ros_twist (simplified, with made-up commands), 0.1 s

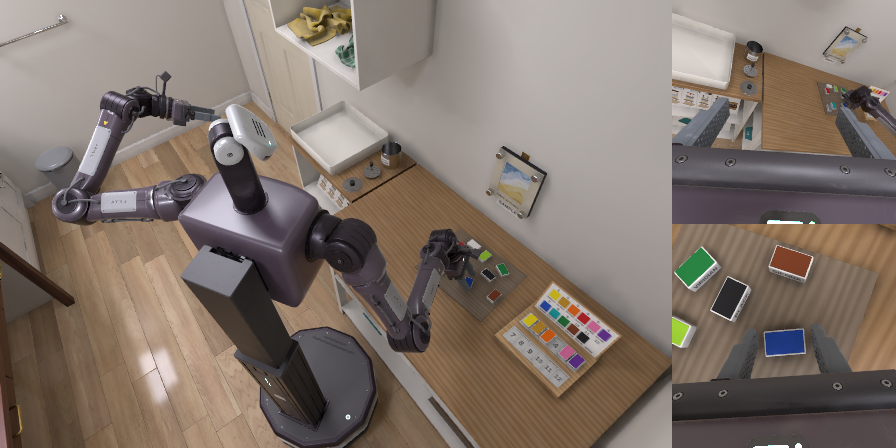R 383 -487 40, -1 -53 -85, -100 2 0, 54. L 371 368 542, 57 -66 -48, -56 -75 36, 110. Base. Camera -377 -484 1260, 53 34 -78, 41 -90 -11

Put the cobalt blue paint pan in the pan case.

right_twist: {linear: {x: 0.000, y: 0.006, z: -0.023}, angular: {x: 0.00, y: 0.00, z: 0.00}}
right_gripper: {position: 0.040}
left_twist: {linear: {x: 0.000, y: 0.000, z: 0.000}, angular: {x: 0.00, y: 0.00, z: 0.00}}
left_gripper: {position: 0.110}
cmd_vel: {linear: {x: 0.000, y: 0.000}, angular: {z: 0.00}}
